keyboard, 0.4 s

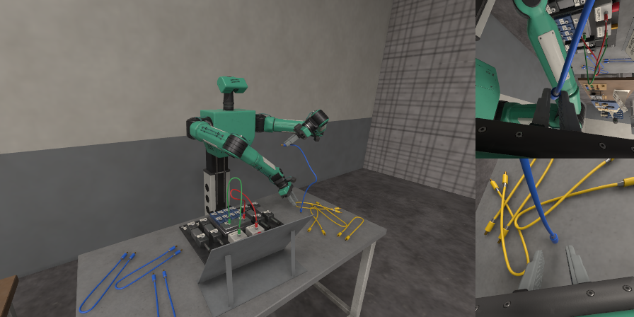R 352 631 1211, 59 80 -11, -45 21 -87, 32. L 266 258 1155, -77 63 -5, 6 0 -100, 13. Base. Camera 706, 0 29 96, 100 -1 0

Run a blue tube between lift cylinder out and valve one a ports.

R> d22 f29 s5 L> x13
